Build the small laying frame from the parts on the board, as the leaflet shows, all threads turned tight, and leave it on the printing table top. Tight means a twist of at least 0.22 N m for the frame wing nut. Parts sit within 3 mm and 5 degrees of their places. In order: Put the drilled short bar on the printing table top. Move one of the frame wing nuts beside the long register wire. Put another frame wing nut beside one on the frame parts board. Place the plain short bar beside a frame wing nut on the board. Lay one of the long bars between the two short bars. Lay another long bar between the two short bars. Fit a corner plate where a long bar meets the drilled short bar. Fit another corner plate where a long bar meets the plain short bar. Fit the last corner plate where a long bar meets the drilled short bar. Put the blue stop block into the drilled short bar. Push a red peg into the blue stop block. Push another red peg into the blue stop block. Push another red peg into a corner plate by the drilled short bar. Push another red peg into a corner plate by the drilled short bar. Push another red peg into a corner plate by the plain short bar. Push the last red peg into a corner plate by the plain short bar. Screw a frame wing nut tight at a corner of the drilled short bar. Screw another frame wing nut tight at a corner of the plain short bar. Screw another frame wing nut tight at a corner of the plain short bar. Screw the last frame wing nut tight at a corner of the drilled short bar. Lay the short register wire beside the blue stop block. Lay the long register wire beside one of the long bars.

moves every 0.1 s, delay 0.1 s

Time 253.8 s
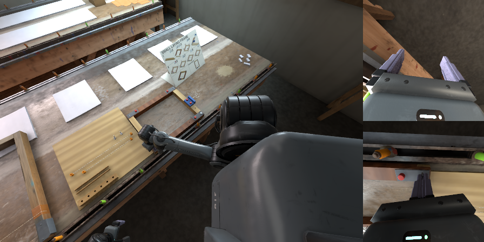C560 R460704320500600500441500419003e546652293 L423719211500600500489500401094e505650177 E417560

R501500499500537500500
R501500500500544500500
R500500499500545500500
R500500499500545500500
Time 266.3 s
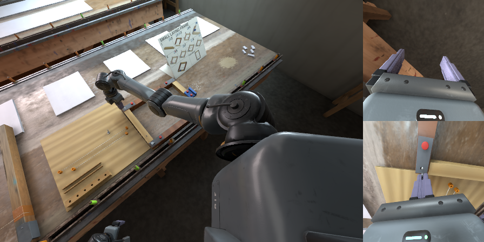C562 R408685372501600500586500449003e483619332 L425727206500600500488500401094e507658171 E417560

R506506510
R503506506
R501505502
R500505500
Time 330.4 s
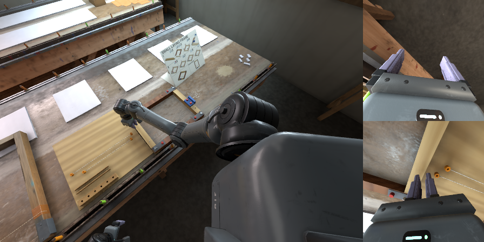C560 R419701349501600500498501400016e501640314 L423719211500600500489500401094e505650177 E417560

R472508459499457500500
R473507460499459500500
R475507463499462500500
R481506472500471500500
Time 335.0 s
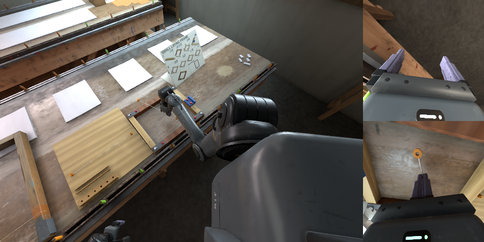C560 R485698378499600499444499417001e533652300 L423719211500600500489500401094e505650177 E417560

R546502506500520499500e521501494
R530508503500513499500e512501495
R515511501500507500500e505501496
R505508500
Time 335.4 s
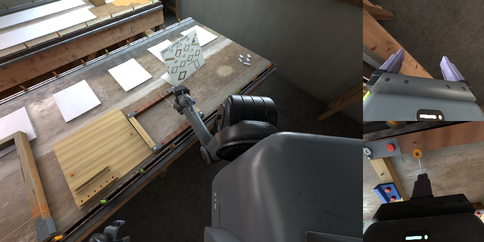C560 R502700380500600500425500434001e538652298 L423719211500600500489500401094e505650177 E417560

R501502501
hold
hold
R503500496501500500500
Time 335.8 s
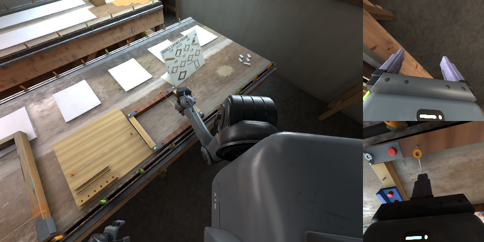C560 R503701381500600500424500435001e538652298 L423719211500600500489500401094e505650177 E417560

R505500494
R505501495501500501500
R503501497
R500503499
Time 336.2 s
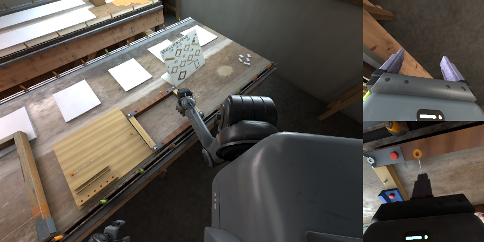C560 R505701379499600501424500435001e539652294 L423719211500600500489500401094e505650177 E417560

R500505500
R500506500
R500506500
R500505500
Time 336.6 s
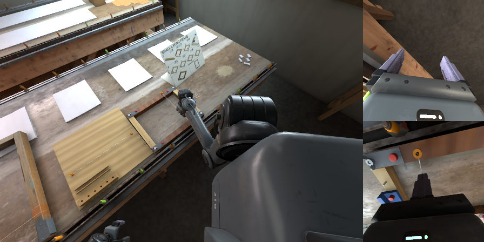C560 R505704379499600501424500435001e539652294 L423719211500600500489500401094e505650177 E417560

hold
R500502500
R500502500500499500500
R500503500
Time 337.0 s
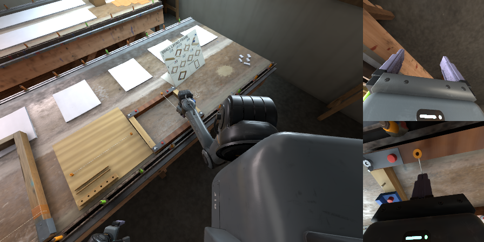C560 R505705379499600501424500435001e539652294 L423719211500600500489500401094e505650177 E417560

R500503500499500499500
R500503500
R500502500499500499515
R500501500
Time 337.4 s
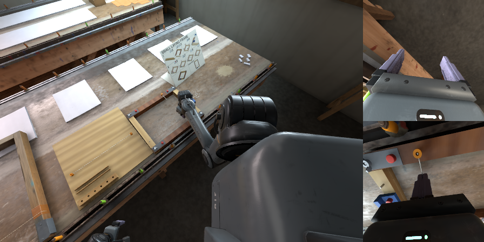C560 R505706379500600500425500434001e539652295 L423719211500600500489500401094e505650177 E417560

hold
hold
hold
hold
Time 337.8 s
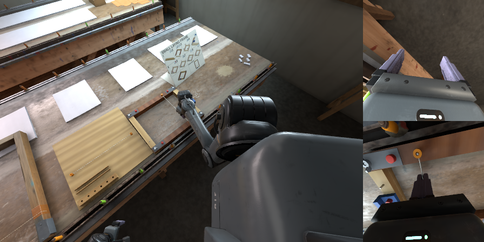C560 R505706379501600500425500434016e539652295 L423719211500600500489500401094e505650177 E417560

hold
hold
R499491500
R496484499500499500500
R487487495500494500500
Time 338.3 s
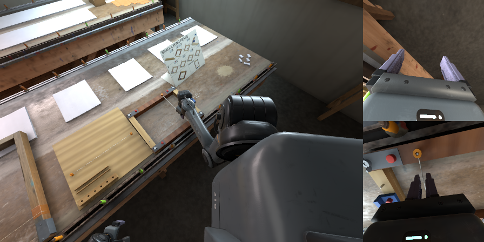C560 R505704379500600500425500434016e539652296 L423719211500600500489500401094e505650177 E417560

R475495490500489500500
R461500484500483500500
R450501480500478500500
R444500478500475500500
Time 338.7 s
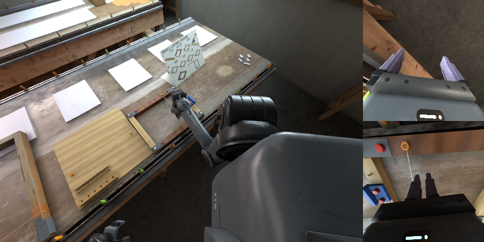C560 R491702373501600500440500420016e538652297 L423719211500600500489500401094e505650177 E417560

R442499477500474501500
R442500477499474501500
R442500477499475500500
R442500477500475500500
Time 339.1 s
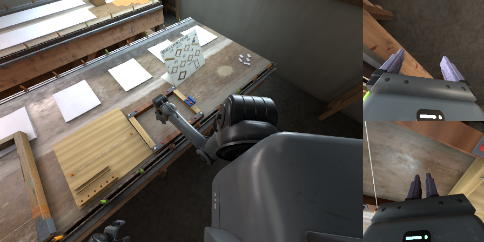C560 R466702363501600500475500403016e529651301 L423719211500600500489500401094e505650177 E417560

R443500477500474501500
R442500477500474501500
R442500477500474501500
R442500478499474500500
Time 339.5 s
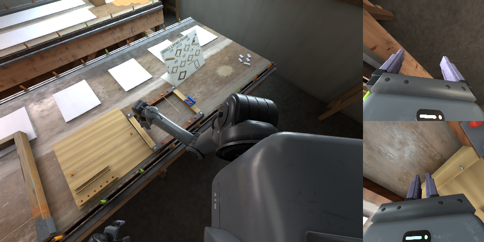C560 R440702352501600500515500401016e515648306 L423719211500600500489500401094e505650177 E417560

R443500478499475500500
R443499478500476501500
R447500479500477501500
R457500482500481501500
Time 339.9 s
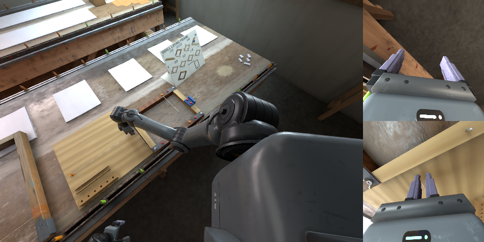C560 R415702343501600500551500414016e496639311 L423719211500600500489500401094e505650177 E417560

R468501487500486501500
R483508493499492500500
R494513498499497500500
R499509500
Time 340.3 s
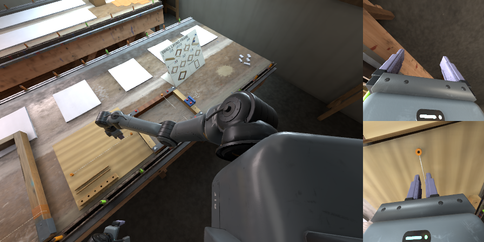C560 R403704338501600500566499425016e487632313 L423719211500600500489500401094e505650177 E417560

hold
hold
R500512499500500501500
R501523499
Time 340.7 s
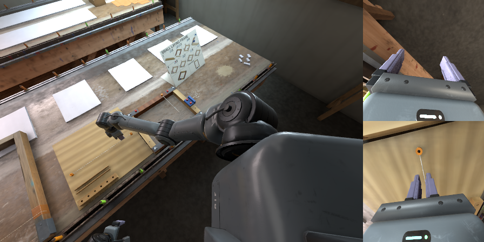C560 R403706338500600500566500425016e487632313 L423719211500600500489500401094e505650177 E417560

R501520500
R500512500
R499506500
R500503500500500500484
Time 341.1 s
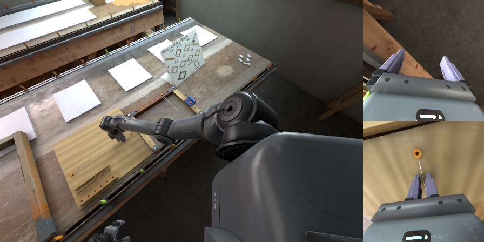C560 R403714337500600500566500425016e485630314 L423719211500600500489500401094e505650177 E417560

hold
hold
hold
hold
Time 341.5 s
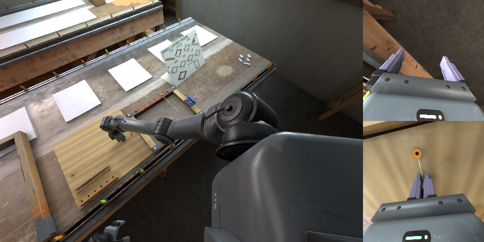C560 R403714338500600500566500425001e485630314 L423719211500600500489500401094e505650177 E417560

hold
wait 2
R503488501
R508475503
R521470509
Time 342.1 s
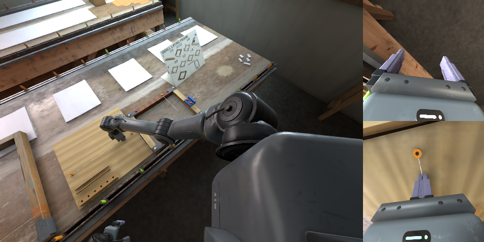C560 R405709338500600500566500425001e489633313 L423719211500600500489500401094e505650177 E417560

R536470515
R547477520
R552486523
R554493523
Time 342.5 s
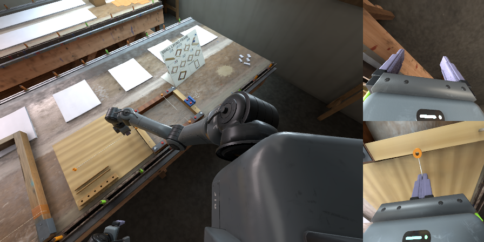C560 R421699345499600500566500425001e505643309 L423719211500600500489500401094e505650177 E417560

R555498523
R555500523
R554500523
R554500523
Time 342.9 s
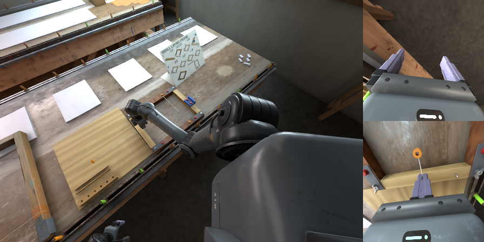C560 R445698355500600500566500425001e517649302 L423719211500600500489500401094e505650177 E417560

R554501523
R554501522
R553500523
R553500523
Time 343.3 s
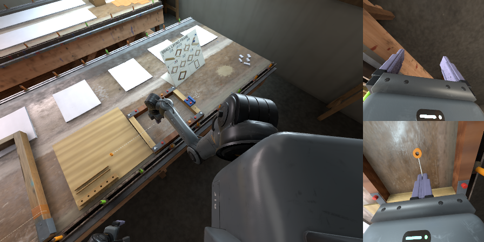C560 R469698366500600499566500425001e524651297 L423719211500600500489500401094e505650177 E417560

R553500523501501500500
R554500523
R554500523
R552500522
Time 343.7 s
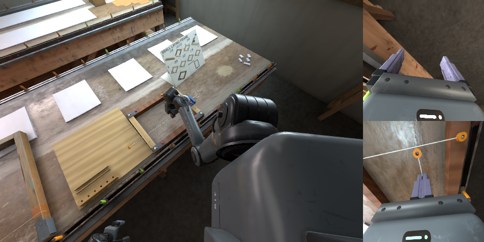C560 R493698376499600500566501424001e527651296 L423719211500600500489500401094e505650177 E417560

R548501521500500499500
R535506515
R521511509
R509508504
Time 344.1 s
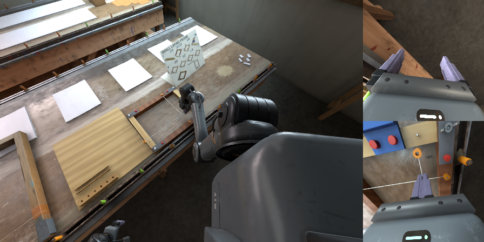C560 R511700384500600500566500424001e529651299 L423719211500600500489500401094e505650177 E417560

hold
R500500500
hold
R501500500
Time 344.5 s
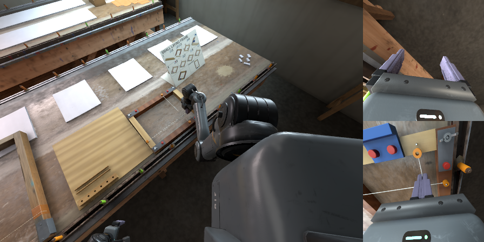C560 R512701385500600500565500424001e529651299 L423719211500600500489500401094e505650177 E417560

R503500503499500501500
R506501506
R505501506
R503501504
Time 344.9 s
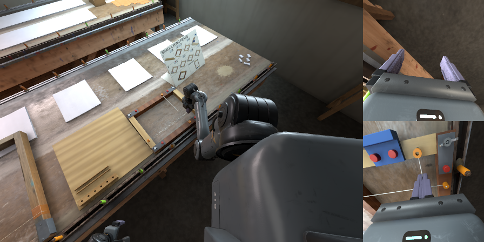C560 R514702386499600499565500424001e529651301 L423719211500600500489500401094e505650177 E417560

R501503501499500501500
R500505500
R500505500500500500500
R500506500
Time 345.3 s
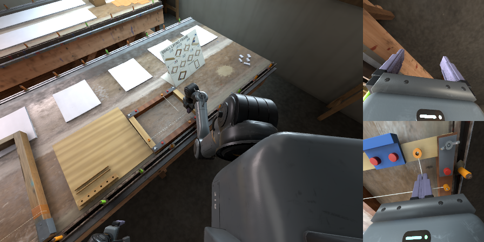C560 R514703387499600499565500424001e529651301 L423719211500600500489500401094e505650177 E417560

R500505500
R500503500500501500500
R500502500
R500502499500499500500
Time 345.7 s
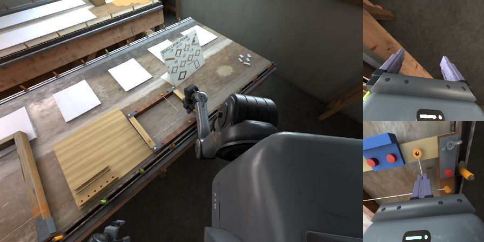C560 R514705387499600499565500424001e530651301 L423719211500600500489500401094e505650177 E417560

R500502500
R500503500501500499500
R500503500
R500503500501500499515
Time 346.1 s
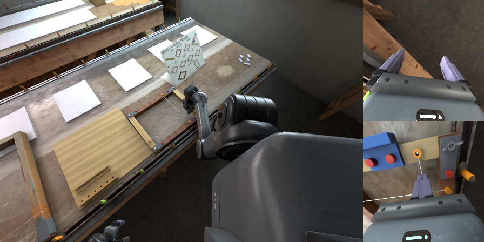C560 R514706387500600500566500424001e532651301 L423719211500600500489500401094e505650177 E417560

R500502500500500500500
hold
hold
hold
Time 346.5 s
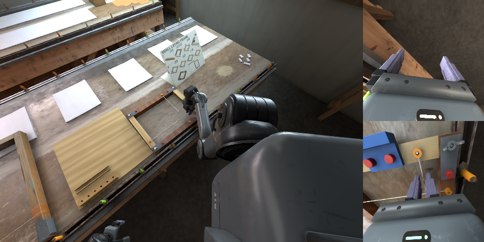C560 R514707387500600500566500424016e532651301 L423719211500600500489500401094e505650177 E417560

hold
R500487500
R499473503500500500534
R496464514
R493461525
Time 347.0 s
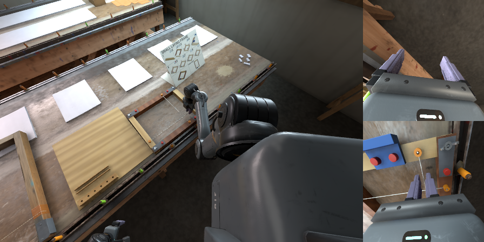C560 R514699388500600500565500424016e526651303 L423719211500600500489500401094e505650177 E417560

R492460534
R492465537
R493473530
R495481521
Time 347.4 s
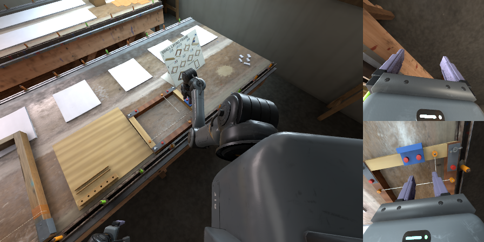C560 R511683402500600500565500424050e521646319 L423719211500600500489500401094e505650177 E417560

R497491510
hold
hold
R500500500
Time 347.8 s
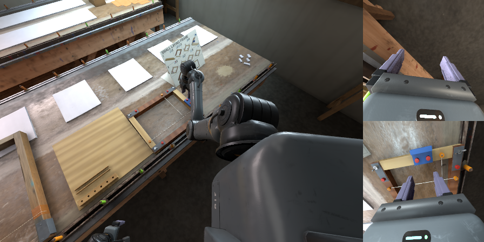C560 R510679406500600499566500424050e520645322 L423719211500600500489500401094e505650177 E417560

hold
hold
hold
hold
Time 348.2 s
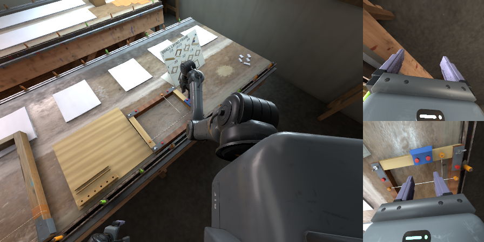C560 R509679406500600500566500424050e520645322 L423719211500600500489500401094e505650177 E417560

hold
hold
hold
hold
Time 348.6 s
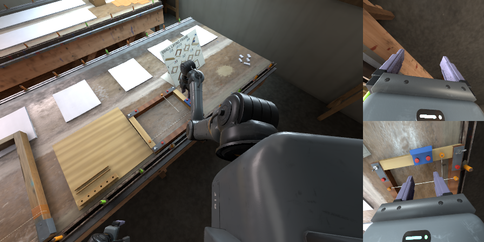C560 R509679406500600500566500424050e520645322 L423719211500600500489500401094e505650177 E417560

done
